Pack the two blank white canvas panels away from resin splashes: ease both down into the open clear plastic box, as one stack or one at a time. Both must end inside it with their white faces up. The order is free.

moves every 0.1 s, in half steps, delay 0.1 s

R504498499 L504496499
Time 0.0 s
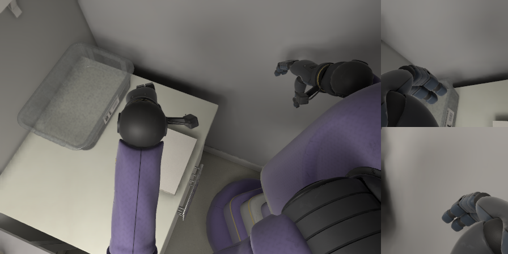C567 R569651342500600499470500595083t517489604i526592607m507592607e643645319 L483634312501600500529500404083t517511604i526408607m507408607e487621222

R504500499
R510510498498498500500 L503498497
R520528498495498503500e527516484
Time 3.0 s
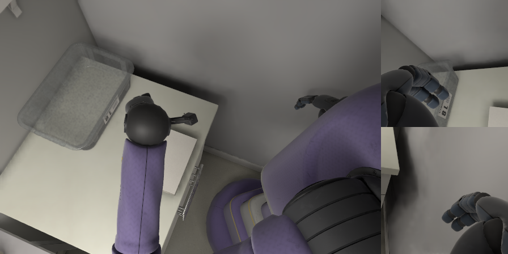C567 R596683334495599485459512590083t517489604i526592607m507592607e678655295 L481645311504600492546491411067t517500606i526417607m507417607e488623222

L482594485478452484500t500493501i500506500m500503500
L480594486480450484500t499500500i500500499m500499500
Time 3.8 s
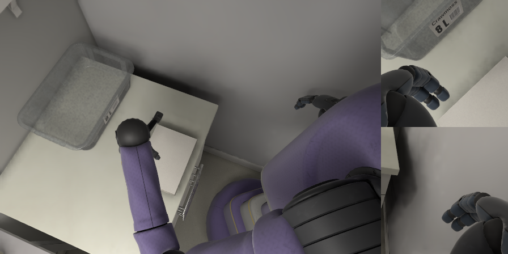C567 R596683334495599485459512590083t517489604i526592607m507592607e678655295 L473686305543589484583454468066t517500605i526419607m507419607e498636231

L493544489496476491500
L496526493499486494500
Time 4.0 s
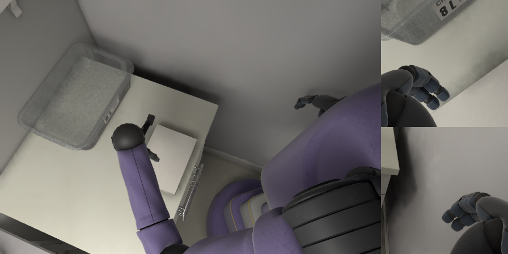C567 R596683334495599485459512590083t517489604i526592607m507592607e678655295 L472693304550586487583448479066t517501605i526419607m507419607e500639234

L499510496500494498500
L502500498500498500500
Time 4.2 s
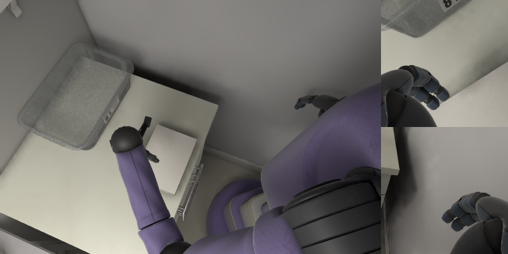C567 R596683334495599485459512590083t517489604i526592607m507592607e678655295 L471695304552585489583447483066t517501605i526419607m507419607e501640235

hold
hold
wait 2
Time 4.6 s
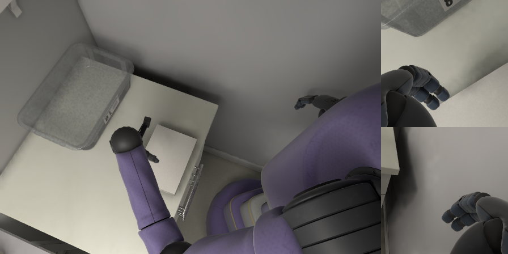C567 R596683334495599485459512590083t517489604i526592607m507592607e678655295 L471696304552585489583447483066t517501605i526419607m507419607e501640235

L504494499
hold
L503494497
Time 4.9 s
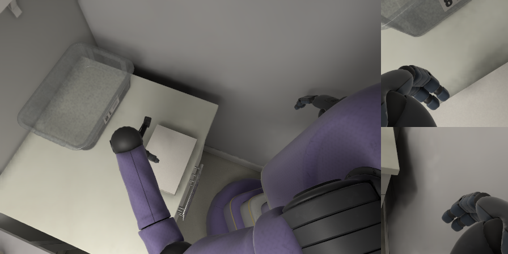C567 R596683334495599485459512590083t517489604i526592607m507592607e678655295 L471695304552585489583447483066t517501605i526419607m507419607e501640235

hold
hold
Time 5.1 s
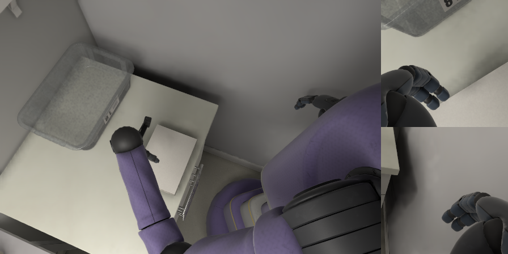C567 R596683334495599485459512590083t517489604i526592607m507592607e678655295 L472695304552585489583447483066t517501605i526419607m507419607e501640235

L497506503
L491518506500500502500
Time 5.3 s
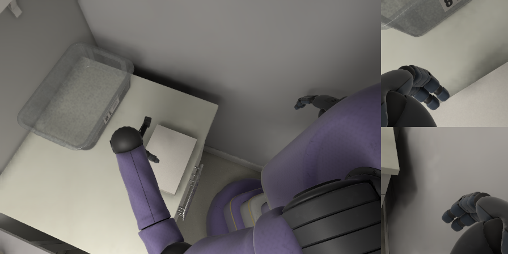C567 R596683334495599485459512590083t517489604i526592607m507592607e678655295 L471695304552585489583447483066t517501605i526419607m507419607e501640235

L486534509501500504500
L482546512501500506500
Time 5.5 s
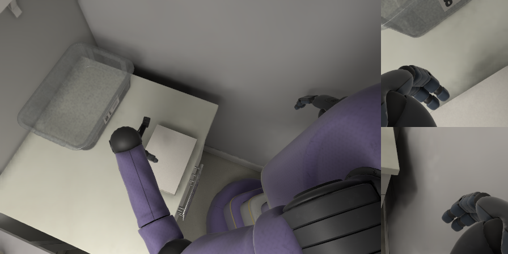C567 R596683334495599485459512590083t517489604i526592607m507592607e678655295 L470698305551585489583448483066t517501605i526419607m507419607e501640236

L488548509501498504500
L497546503500496502500
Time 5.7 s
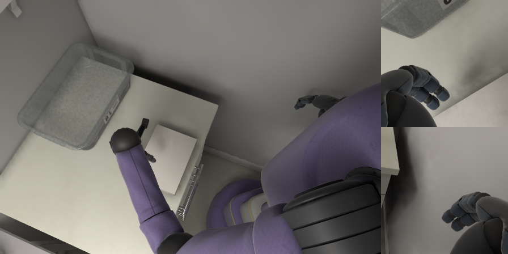C567 R596683334495599485459512590083t517489604i526592607m507592607e678655295 L468704306550586490584449483066t517501605i526419607m507419607e501641239

L507542496500492502500
L517534492500488500500
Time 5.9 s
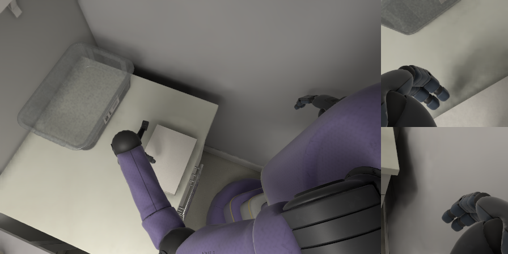C567 R596683334495599485459512590083t517489604i526592607m507592607e678655295 L467709307550586490585449484066t517501605i526419607m507419607e502642242

L526518488499480496500
L537504483500474492500
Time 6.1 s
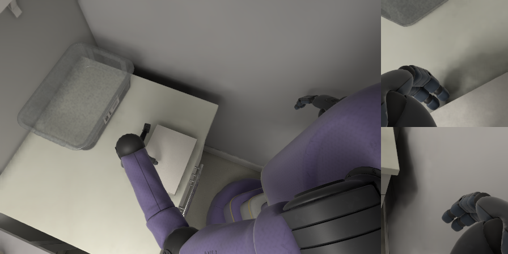C567 R596683334495599485459512590083t517489604i526592607m507592607e678655295 L469713306551586493585449489066t517501605i526419607m507419607e504643242

L545498480500472492500
L547496479500472492500
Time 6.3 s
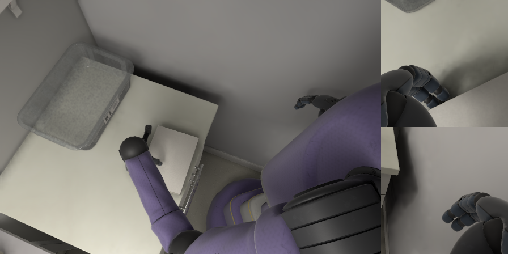C567 R596683334495599485459512590083t517489604i526592607m507592607e678655295 L473713304554584499584446498066t517501605i526419607m507419607e507644240

L545494480500472492500
L545496480500472492500
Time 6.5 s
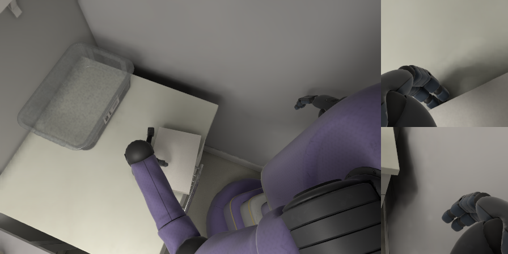C567 R596683334495599485459512590083t517489604i526592607m507592607e678655295 L478713302556582505582443507066t517501605i526419607m507419607e510646238

L545496482502472491500
L545494482502470491500m500501500
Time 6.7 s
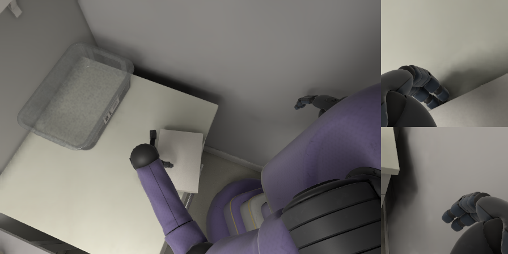C567 R596683334495599485459512590083t517489604i526592607m507592607e678655295 L483712301558581511579441515066t517501605i526419607m507419607e514647235

L543494480502470491500
L538490477504472491500
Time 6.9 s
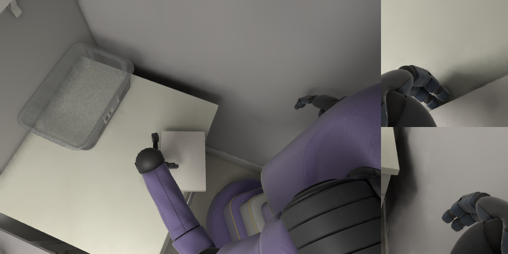C567 R596683334495599485459512590083t517489604i526592607m507592607e678655295 L487712299559579518575438524066t517501605i526419607m507419607e518648232

L519476473506470488500
L502462471507466486500
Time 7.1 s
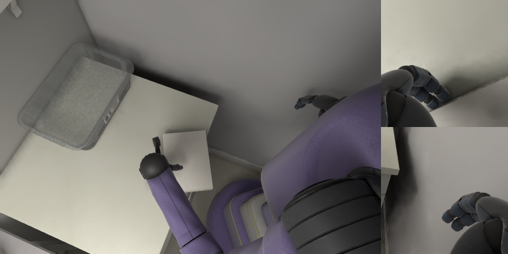C567 R596683334495599485459512590083t517489604i526592607m507592607e678655295 L491711297560576526570435530066t517501605i526419607m507419607e522649229

L495458470509466486500e514496472
L500462471510466488500
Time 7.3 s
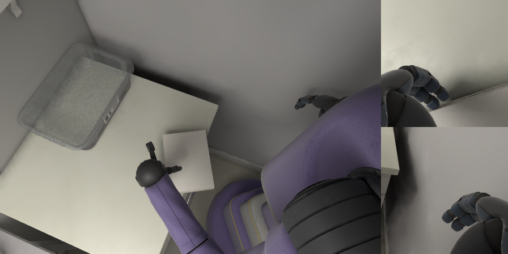C567 R596683334495599485459512590083t517489604i526592607m507592607e678655295 L490706294560572536561430537066t517501605i526419607m507419607e525649227

L511470475510466488500
L521480477510466490500
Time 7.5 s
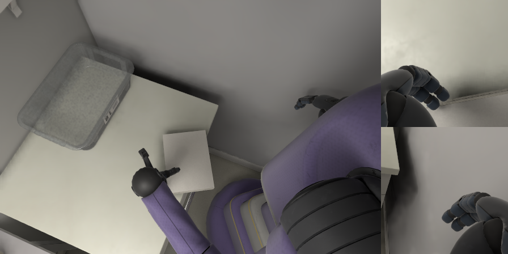C567 R596683334495599485459512590083t517489604i526592607m507592607e678655295 L490702291558567546553426542066t517501605i526419607m507419607e527649223

L530490479510466490500e540494467
L535496482510466492500e529484455
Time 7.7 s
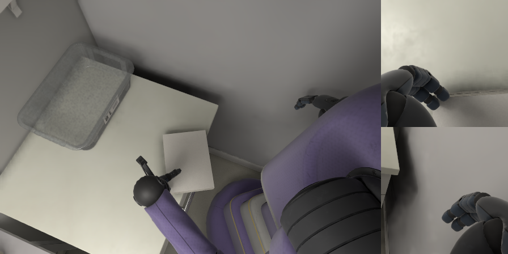C567 R596683334495599485459512590083t517489604i526592607m507592607e678655295 L493701289554563556544422545066t517501605i526419607m507419607e532649221

L537498483511466493500e527478449
L537498481513466493500e531474448
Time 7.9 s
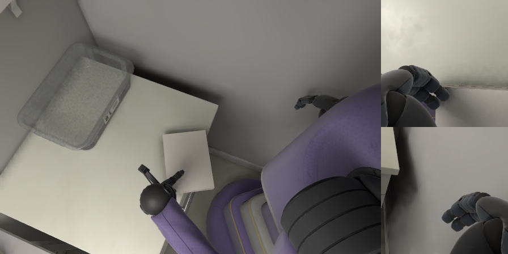C567 R596683334495599485459512590083t517489604i526592607m507592607e678655295 L496701288548559565535419548066t517501605i526419607m507419607e535647216

L537498483513466493500e532472450
R502498500 L539498483513464493500e535472453
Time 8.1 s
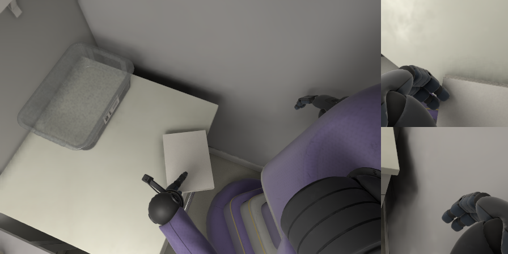C567 R596683334495599485459512590083t517489604i526592607m507592607e678655295 L500701286540555573526416548066t517501605i526419607m507419607e539644211

L539498483513464495500e537470455
L539500483514466497500e537468457
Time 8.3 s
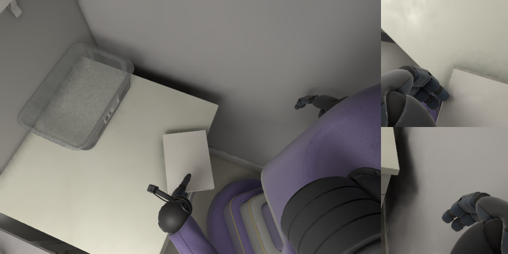C567 R596683334495599485459512590083t517489604i526592607m507592607e678655295 L504700285531550581518413547066t517501605i526419607m507419607e543641206

L537500483514466499500e538466461
L538500485514466499500e539466465
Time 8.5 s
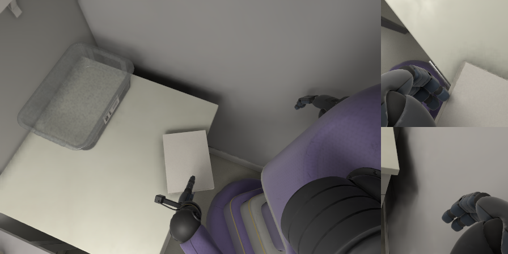C567 R596683334495599485459512590083t517489604i526592607m507592607e678655295 L508701283521545587511411544066t517501605i526419607m507419607e547638201

L538504485516466498500e539468471
L534508486516466498500e538472477
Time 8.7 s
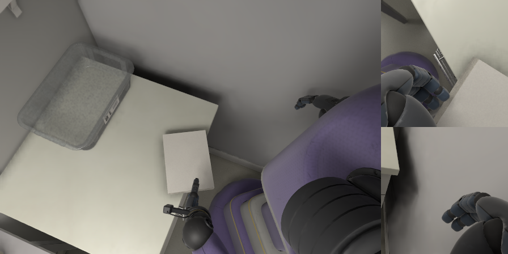C567 R596683334495599485459512590083t517489604i526592607m507592607e678655295 L511701282509540591504409540066t517501605i526419607m507419607e551634197

L530516487516466500500e533478484
L526522490517468502500e538488496
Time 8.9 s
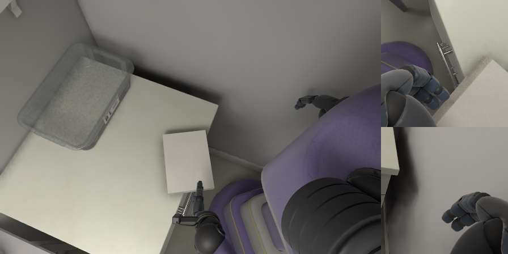C567 R596683334495599485459512590083t517489604i526592607m507592607e678655295 L514702280497535594499406535066t517501605i526419607m507419607e555631194

L521532491519468504500e541500509
L513542495520468506500e526508515
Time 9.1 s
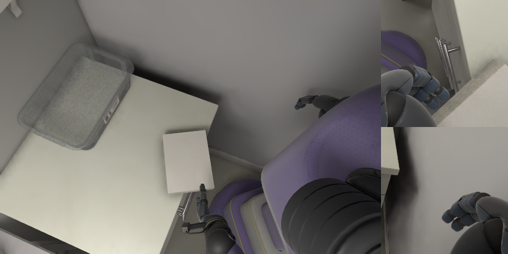C567 R596683334495599485459512590083t517489604i526592607m507592607e678655295 L517705280486528595496404528066t517501605i526419607m507419607e559630194

L508550498522470505500
L502554500522472507500
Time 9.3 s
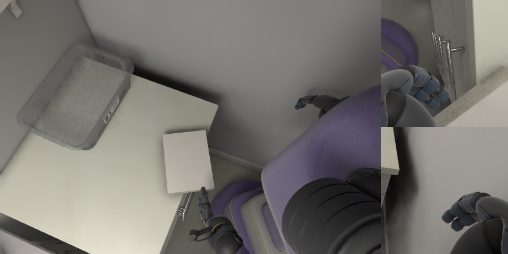C567 R597683334495599485459512590083t517489604i526592607m507592607e678655295 L518710279474521594494402520066t517501605i526419607m507419607e562630195

L498544498516476507500
L498530500512484506500
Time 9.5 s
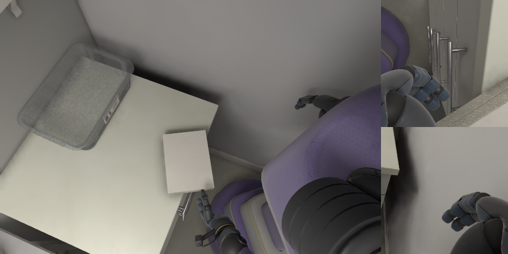C567 R596683334495599485459512590083t517489604i526592607m507592607e678655295 L517715279464513592495401512066t517501605i526419607m507419607e560633197

L500514500505492503500
hold
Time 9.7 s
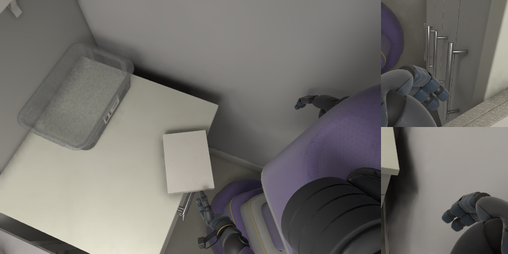C567 R596683334495599485459512590083t517489604i526592607m507592607e678655295 L517718279459509591496400508066t517501605i526419607m507419607e558635199

hold
hold
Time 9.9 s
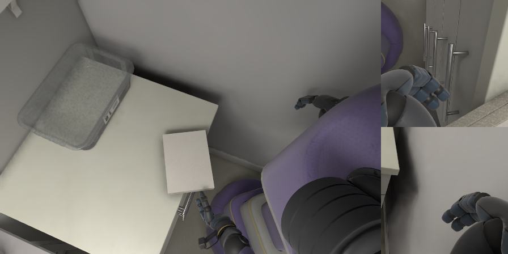C567 R596683334495599485459512590083t517489604i526592607m507592607e678655295 L517718279459509591496400508066t517501605i526419607m507419607e558635199

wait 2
L500500500
hold
